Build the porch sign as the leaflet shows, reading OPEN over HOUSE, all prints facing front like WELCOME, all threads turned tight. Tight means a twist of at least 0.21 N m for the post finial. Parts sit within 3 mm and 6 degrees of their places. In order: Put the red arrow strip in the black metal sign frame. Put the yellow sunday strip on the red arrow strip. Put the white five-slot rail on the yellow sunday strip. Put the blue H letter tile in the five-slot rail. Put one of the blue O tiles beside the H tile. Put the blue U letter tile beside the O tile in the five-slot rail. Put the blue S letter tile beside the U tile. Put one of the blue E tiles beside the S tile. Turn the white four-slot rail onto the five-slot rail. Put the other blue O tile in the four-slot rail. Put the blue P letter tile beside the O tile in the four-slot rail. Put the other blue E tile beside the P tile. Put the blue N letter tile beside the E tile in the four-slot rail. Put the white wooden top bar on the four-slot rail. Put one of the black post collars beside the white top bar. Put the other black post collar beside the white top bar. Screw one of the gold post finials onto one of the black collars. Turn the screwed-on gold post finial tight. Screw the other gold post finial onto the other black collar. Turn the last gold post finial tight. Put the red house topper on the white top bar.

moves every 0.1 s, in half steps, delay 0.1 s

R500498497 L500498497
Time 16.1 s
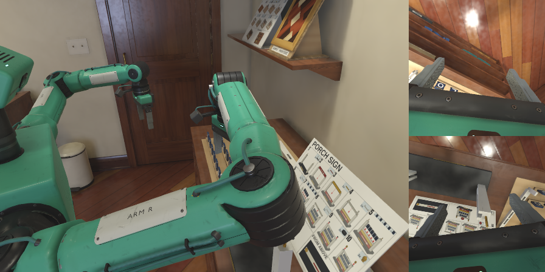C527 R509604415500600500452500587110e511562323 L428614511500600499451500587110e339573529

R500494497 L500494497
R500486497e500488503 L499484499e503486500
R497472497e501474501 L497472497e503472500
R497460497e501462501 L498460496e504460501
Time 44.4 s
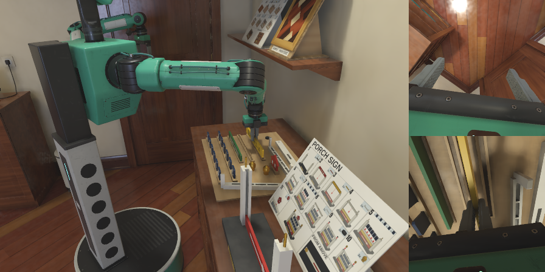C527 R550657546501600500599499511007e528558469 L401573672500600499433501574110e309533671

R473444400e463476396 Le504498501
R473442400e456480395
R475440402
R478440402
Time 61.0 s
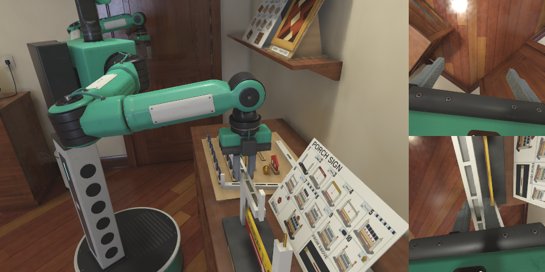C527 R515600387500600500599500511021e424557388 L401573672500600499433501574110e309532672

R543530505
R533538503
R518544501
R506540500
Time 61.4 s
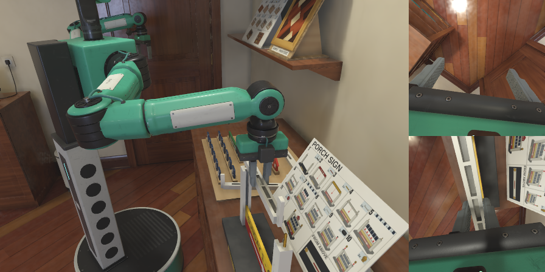C527 R525606388499600500599501511021e433559388 L401573672499600499433500574110e309532672

R500532500e500512500
R497524500e500512500
R497520500e500510500
R497520500e500504500
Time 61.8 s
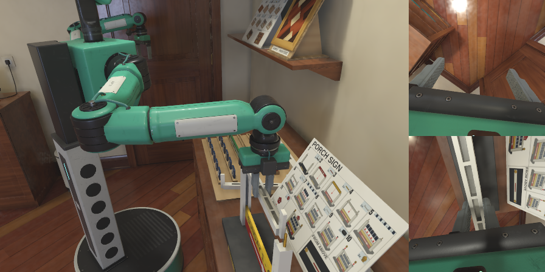C527 R526614388500600500599500511021e433561388 L401574672500600499433500574110e309533672

R497530500e501512501
R497538500
R499554499
R499566499e501522501
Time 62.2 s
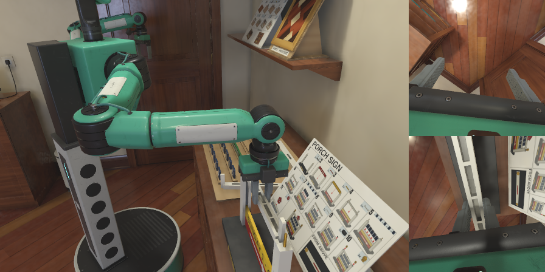C527 R526620388500600500599500511021e433563389 L401573672500600499433500574110e310532672

R499570501
R499572501
R499570499e509520503
R499566499e507526504
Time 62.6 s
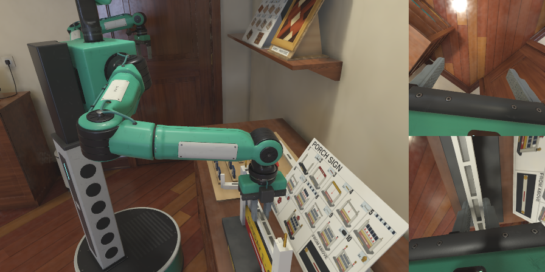C527 R526635388500600500599500511021e434567389 L401573672500600499433500574110e310533672

R497552500
R499536499
R499524499
R499516501
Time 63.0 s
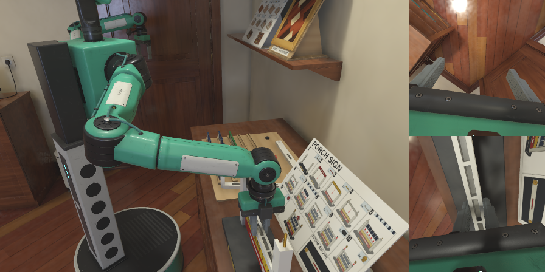C527 R526647388500600500599500511021e436571390 L401573672500600499433500574110e310532672

hold
hold
hold
R499498499500500500515
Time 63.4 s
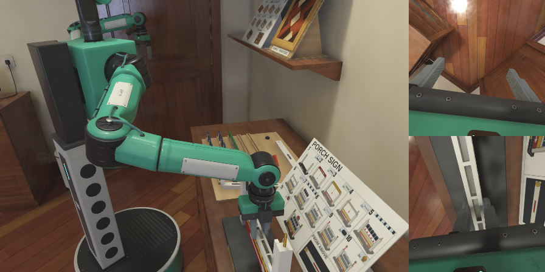C527 R526650388500600499599500511021e436571390 L401573672500600499433500574110e310532672

hold
hold
hold
hold
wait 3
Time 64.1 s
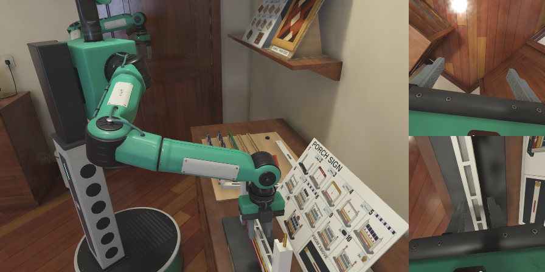C527 R526650388500600499599500511036e436571390 L401573672500600499433500574110e309532672

R497498500
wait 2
R497482500
R499466501e493496499
R504460510
R513464521
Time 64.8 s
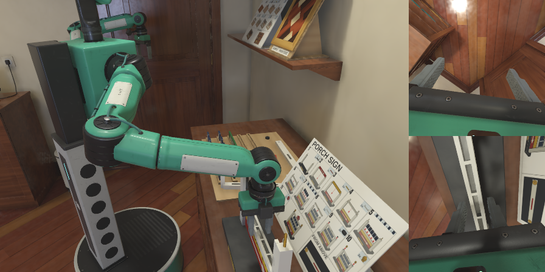C527 R526645388500600499599500511036e436570389 L401573672500600499433500574110e309533672

R529464542
R543462563500500500492e540490502
R550460581e555496506
R550460589503500500500e561496508
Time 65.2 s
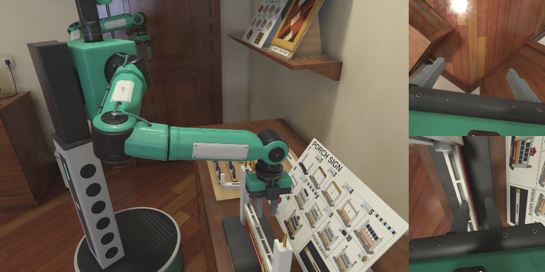C527 R533638399500600499599500511028e441568390 L401573672500600499433500574110e310533672

R546466596e560496510
R537476604503500500500e558496511
R523488610503500500500e553494511
R509498613504500501500e547496512
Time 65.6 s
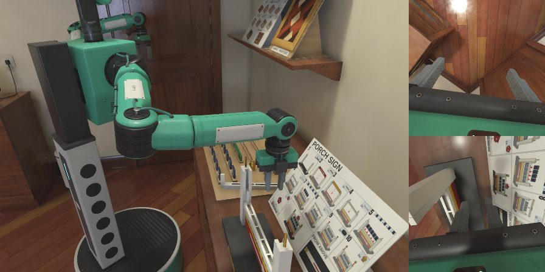C527 R542632420500600501599500511028e453567392 L401573672500600499433500574110e309533672

R494508613e541500512
R485514612504500498500e536502512
R476518610504500498500e536494512
R469522608506500500500e537496513
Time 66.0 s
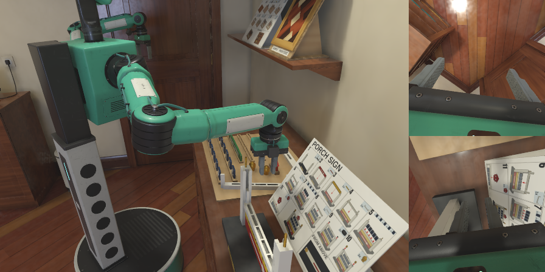C527 R541634444500600503599500511028e462567394 L401573672500600499433500574110e309533672

R466524608e543496516
R467522607506500500500e549490519
R465522607e557486524
R465522607504500501500e564486531
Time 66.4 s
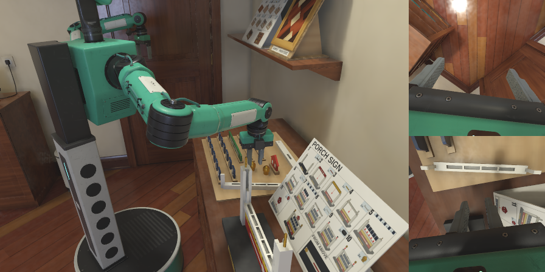C527 R535640467500600506599500511028e471565397 L401573672500600499433500574110e309533672

R465520607504500501500e569484535
R467518607506500500500e576480545
R467518607e586476557
R467516610504500501500
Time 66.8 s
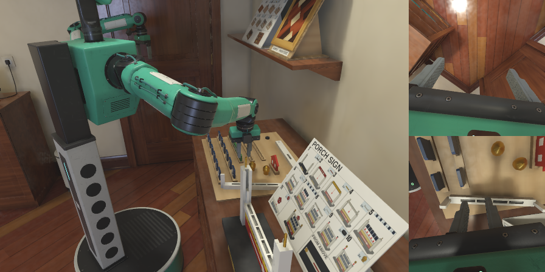C527 R528644490499600508599500511028e485562405 L401573672500600499433500574110e309533672

R467516610506500500500
R469516608
R470514610504500501500
R472512611504500501500
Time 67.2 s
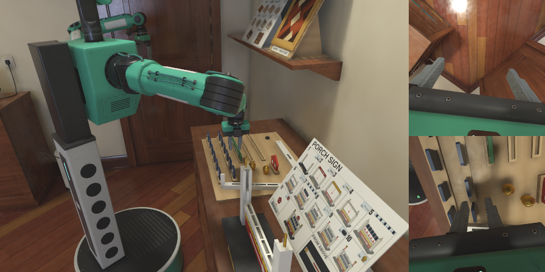C527 R521648513499599510599500511028e504557421 L401573672500600499433500574110e309533672

R473510610
R473510610503500500500e567496613
R475510611504500498500e558494619
R477510611e551498620
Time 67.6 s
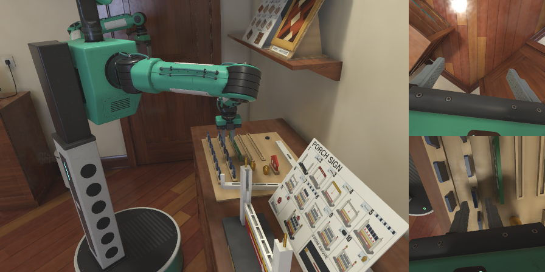C527 R516651537499599512599500511028e519556444 L401573673500600499433500574110e309533671

R477508608503500500500e541502619
R480508605
R484506590
R489508567
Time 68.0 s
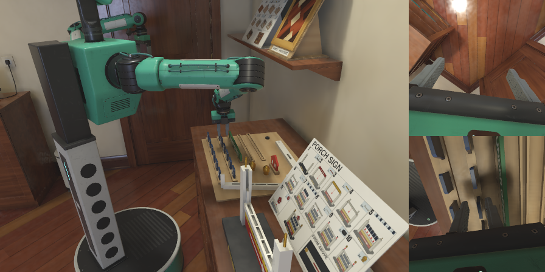C527 R512653560499599514599500511028e528556469 L401573673500600499433500574110e309533671

R495512540
R498514517
R497510503
R499504499
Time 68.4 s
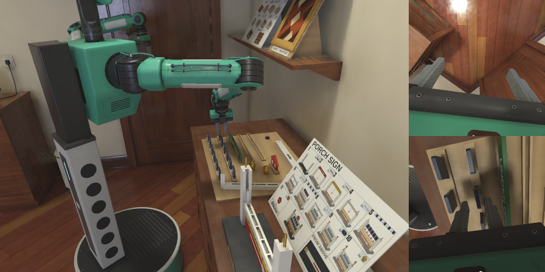C527 R511656568499599514599500511028e530558480 L401573673500600499433501574110e309533671

hold
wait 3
R500498497
R501498496
hold
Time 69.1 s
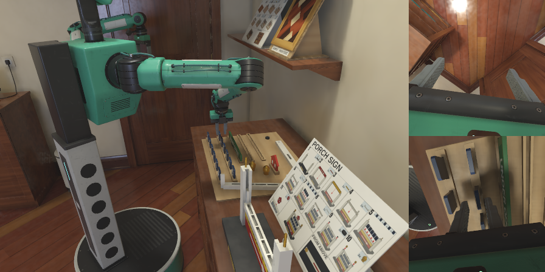C527 R511656568499599514599500511028e530559480 L401573673500600499433501574110e309533671

hold
hold
R500514497
R500532497
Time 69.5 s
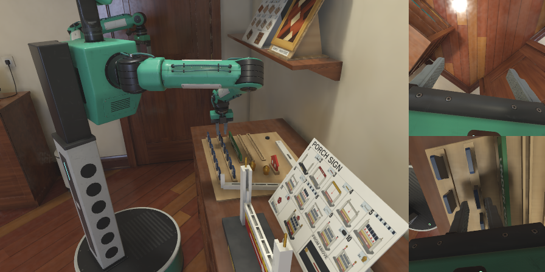C527 R511656568499599514599499511028e530559480 L401573673500600499433501574110e309533671

R500540497
R501538499
R499530499
R499520499e500506514
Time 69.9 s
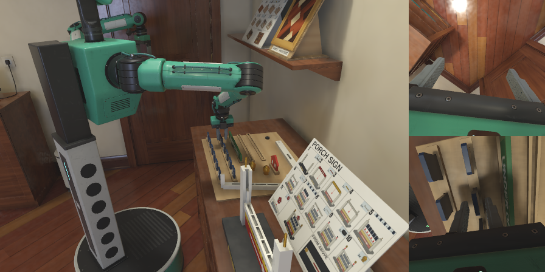C527 R511665567499599514599500511028e530563481 L401573673500600499433501574110e309533671

R499508499
hold
hold
R500498497500500500472
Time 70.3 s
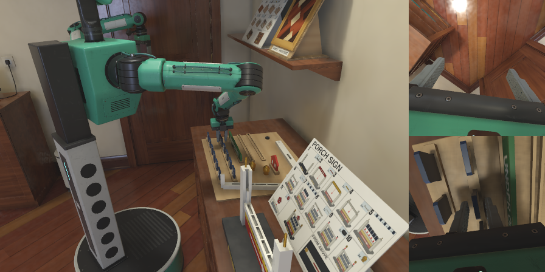C527 R511667568499599514599500511028e530563483 L401573673500600499433501574110e309533671

hold
hold
hold
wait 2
R499482499
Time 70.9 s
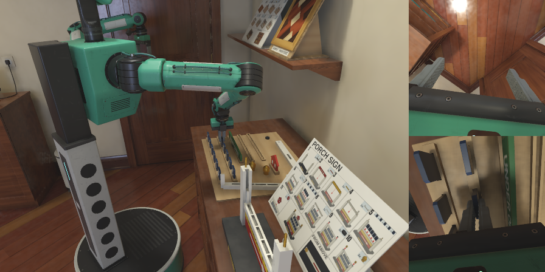C527 R511667567499599514599500511007e530563483 L401573673500600499433501574110e309533671

R499462499
R493454490
R487454479
R480452454
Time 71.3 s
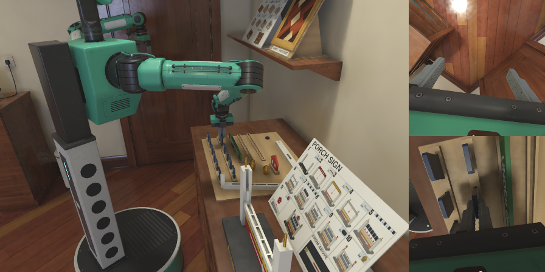C527 R511661567499599514599499511007e530561480 L401574673500600499433501574110e309533671

R477452428
R481452407e482476403
R489454398e472476390 Le504498501
R499456394
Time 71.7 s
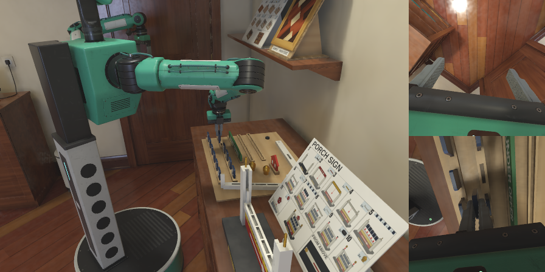C527 R507651554499599514599499511007e527556464 L401573673500600499433501574110e309533671

R506460392
R514462392
R520466392
R524468393
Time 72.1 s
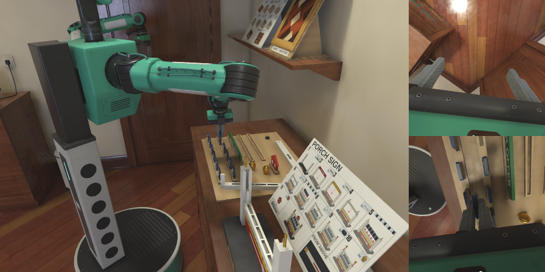C527 R508642531499599514599499511007e516554437 L401573673500600499433501574110e309533671

R528470392
R531472392
R533472393e399526415
R535474396e403532430
